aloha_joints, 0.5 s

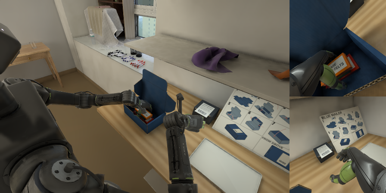R joints 44 42 -45 106 15 -74 116, 613 -226 999, 58 43 -70, 59 -80 0, 60, tips 15 10 124, 21 84 125, 4 84 125, -12 85 122, -27 83 111. L joints 46 15 -57 95 15 -88 50, 533 38 887, 1 8 -100, -100 6 0, 83, tips 15 2 124, 21 -96 126, 4 -96 125, -13 -96 122, -28 -95 107. Torso joints 457. Base. Camera 102 -405 1518, 55 56 -61, 72 -70 1
[0.806, 0.259, -0.991, 1.657, 0.255, -1.543, 0.879, 0.87, 0.015, 0.002, 0.124, 0.021, -0.096, 0.126, 0.004, -0.096, 0.125, -0.013, -0.096, 0.122, -0.028, -0.095, 0.107, 0.768, 0.741, -0.785, 1.858, 0.257, -1.287, 2.019, 0.62, 0.015, 0.010, 0.124, 0.021, 0.084, 0.125, 0.004, 0.084, 0.125, -0.012, 0.085, 0.122, -0.027, 0.083, 0.111, 0.457, 0.000, 0.000, 0.000]

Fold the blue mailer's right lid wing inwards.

[0.795, 0.257, -0.997, 1.634, 0.247, -1.517, 0.880, 0.87, 0.015, 0.003, 0.124, 0.021, -0.097, 0.125, 0.004, -0.097, 0.125, -0.013, -0.096, 0.122, -0.028, -0.097, 0.106, 0.770, 0.736, -0.788, 1.850, 0.256, -1.286, 2.016, 0.62, 0.015, 0.009, 0.124, 0.021, 0.084, 0.125, 0.004, 0.084, 0.125, -0.012, 0.085, 0.122, -0.028, 0.087, 0.109, 0.457, 0.000, 0.000, 0.000]
